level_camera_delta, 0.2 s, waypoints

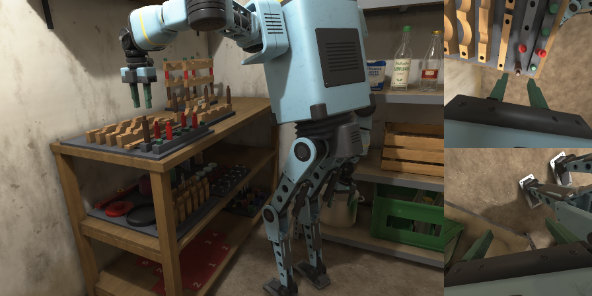R 574 775 1311, -15 99 -3, -95 -15 -28, 110. L -275 156 964, 0 100 1, 89 1 -46, 41. Base. Camera 1172, -1 32 95, 100 4 0

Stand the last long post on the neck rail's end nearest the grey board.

R500500501499500500500 L499510499499501501500 B500500500
